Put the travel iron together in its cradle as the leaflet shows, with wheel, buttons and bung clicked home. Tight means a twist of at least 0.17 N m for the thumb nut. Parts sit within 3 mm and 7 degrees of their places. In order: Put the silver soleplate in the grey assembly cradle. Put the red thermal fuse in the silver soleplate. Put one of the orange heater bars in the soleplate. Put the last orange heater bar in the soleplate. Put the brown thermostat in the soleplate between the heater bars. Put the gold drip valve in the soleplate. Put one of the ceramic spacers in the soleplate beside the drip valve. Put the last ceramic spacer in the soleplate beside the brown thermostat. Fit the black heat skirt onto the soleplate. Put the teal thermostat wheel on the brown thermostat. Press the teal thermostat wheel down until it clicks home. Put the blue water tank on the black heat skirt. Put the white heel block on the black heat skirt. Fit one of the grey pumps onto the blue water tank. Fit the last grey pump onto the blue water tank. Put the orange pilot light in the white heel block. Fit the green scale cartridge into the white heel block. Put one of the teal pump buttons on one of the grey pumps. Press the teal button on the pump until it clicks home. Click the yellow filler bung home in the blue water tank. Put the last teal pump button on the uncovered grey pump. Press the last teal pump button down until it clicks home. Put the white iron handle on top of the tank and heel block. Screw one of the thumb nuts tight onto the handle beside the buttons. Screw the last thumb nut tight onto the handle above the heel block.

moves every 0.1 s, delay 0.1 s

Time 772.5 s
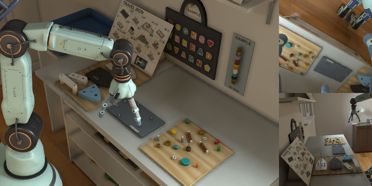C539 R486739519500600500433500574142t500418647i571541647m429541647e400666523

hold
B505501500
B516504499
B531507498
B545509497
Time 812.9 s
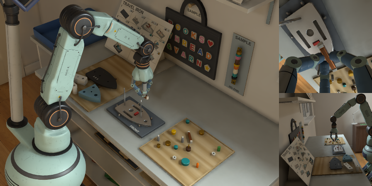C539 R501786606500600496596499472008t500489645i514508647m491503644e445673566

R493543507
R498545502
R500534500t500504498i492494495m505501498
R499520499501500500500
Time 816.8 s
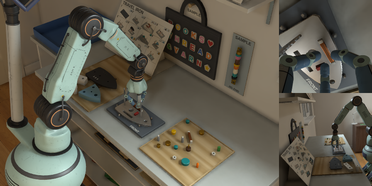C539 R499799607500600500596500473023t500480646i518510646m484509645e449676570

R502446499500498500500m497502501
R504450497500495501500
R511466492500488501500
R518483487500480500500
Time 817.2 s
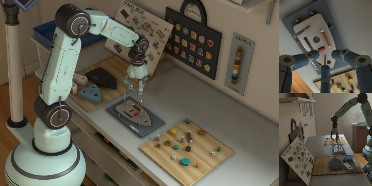C539 R502778605500600500599500486027t500478647i519511647m481511646e441671563

R524500483500473500500
R528510480500468500500
R529514479500467500500
R529514479500467500500
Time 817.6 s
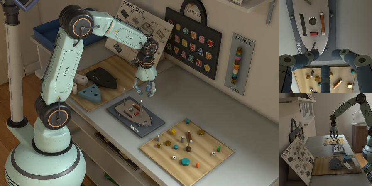C539 R514782596500600501595500532027t500478647i519511647m481511646e447673563

R528514479499467500500
R528514479499466500500
R528514480500467500500
R528514479500467500500
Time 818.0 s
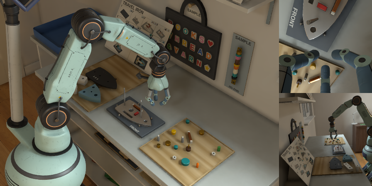C539 R525787588499600500572501569027t500478647i519511647m481511646e457678564

R529514478500466499500
R528513479500467499500
R528513479500467499500
R528514480500467500500
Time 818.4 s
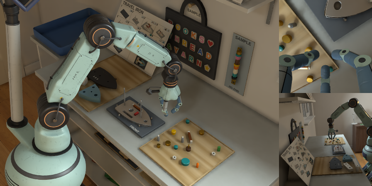C539 R537793578500600500530500595027t500478647i519511647m481511646e467683563

R529514479500466500500
R528514479500467499500
R528514479500467499500
R528513480500467499500
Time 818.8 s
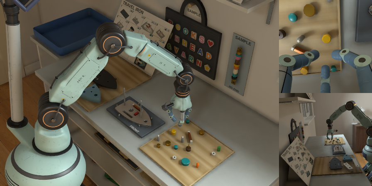C539 R551800568500600500475500597027t500478647i519511647m481511646e477691560

R526514481500470499500
R522514483500474499500
R515512489500482500500
R508509494500490500500
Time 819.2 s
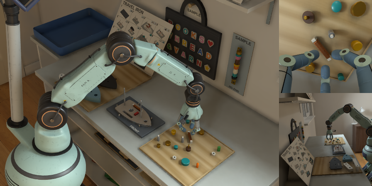C539 R560805562500600500444500583027t500478647i519511647m481511646e485698557

R503504498500496499500
hold
R500500500
hold
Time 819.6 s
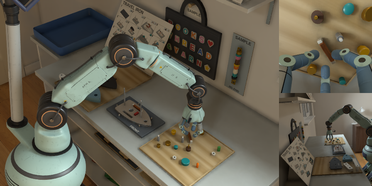C539 R560806561501600500443500582027t500478647i519511647m481511646e486699557

R500501500
R499505500
R499510500
R500513500
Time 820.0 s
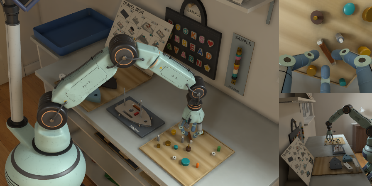C539 R560808561501600500443500582027t500478647i519511647m481511646e486699557

R501512500
R500507500
R500502500
hold
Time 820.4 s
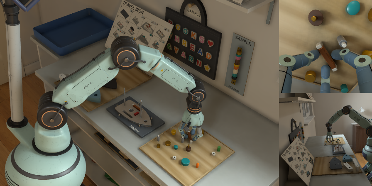C539 R560811561501600500443500582027t500478647i519511647m481511646e487701557

hold
Rt500505500i496498500m504498500
hold
Rt500506500i496498500
Rt500505500i495498500m504498500
Ri496498500m504498500
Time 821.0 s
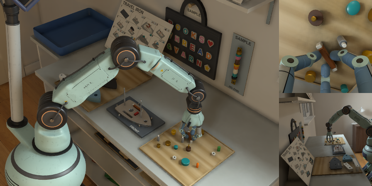C539 R560811561501600500443500582018t500484647i515509647m485509646e487701557

Ri499499500m504498500
Rt500503498i496497497m503498498
Rt500506497i491495495m506497496
Rt500506497i491494495
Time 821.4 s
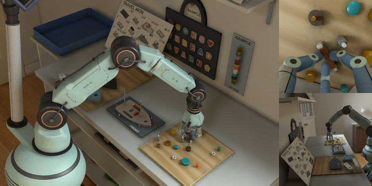C539 R560811561501600500443500582013t500487646i514508647m488506646e487701557

Rt500506497i491494495m506499497
Rt500505498i491493495m505500499
Rm504501499
Ri492493495
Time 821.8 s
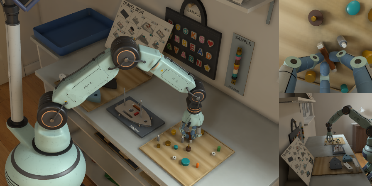C539 R560811561501600500443500582010t500489645i513508646m489505645e487701557

R499495500i492493496m505502499
R498487501500499500500
R491477505500497500500
R479469511500494500500
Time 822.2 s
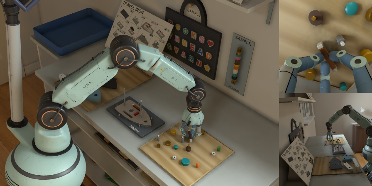C539 R559808562501600500442500581010t500489646i514508647m490505645e485698557

R465465517500490500500
R454469523500487500500
R448472526500485500500
R445473527500484500500
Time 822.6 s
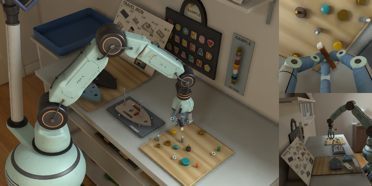C539 R543794570502600500430501571010t500489646i514508647m490506645e467683560

R445473528500484500500t501503498i490493494m503502499
R446473528500485500500
R445473528500485501500
R445474527500484501500
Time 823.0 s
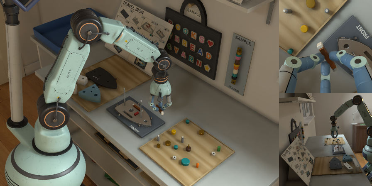C539 R516781584503600500414502550010t500489645i514508647m490506645e445672560

R447475527500484500500
R447476527500485500500
R455489523501487501500
R466509517501490501500
